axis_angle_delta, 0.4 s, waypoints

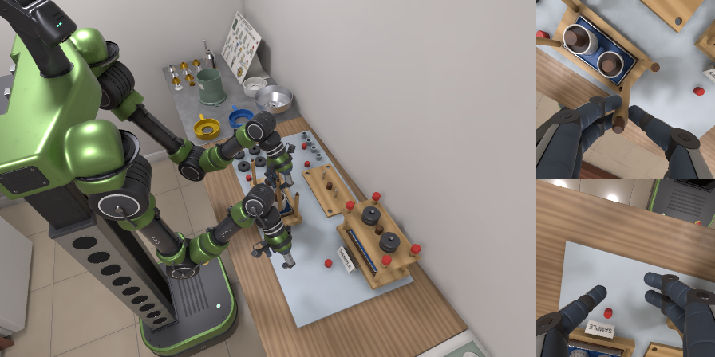R 399 -351 191, 0 0 -100, -32 95 0, 43, tips 0 -31 145, 12 30 147, -12 30 147. L 501 -132 252, 0 2 -100, 46 -89 -2, 6, tips 0 10 145, 12 -13 146, -12 -13 147. Base. Camera 230 -763 1085, 22 61 -76, 92 -38 -4

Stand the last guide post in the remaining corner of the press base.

right position: 0.0 0.0 0.0; rotation: -0.96 -0.29 0.05 0.1; thumb: 0.0 0.0 0.0; index: 0.0 0.0 0.0; middle: 0.0 0.0 0.0
left position: -4.1 -1.1 -5.7; rotation: 0.27 0.15 -0.95 5.3; gripper: 0.0; thumb: 0.0 -0.6 -0.2; index: 0.0 0.4 -0.1; middle: 0.0 0.4 -0.1
base: 0.0 0.0 0.0
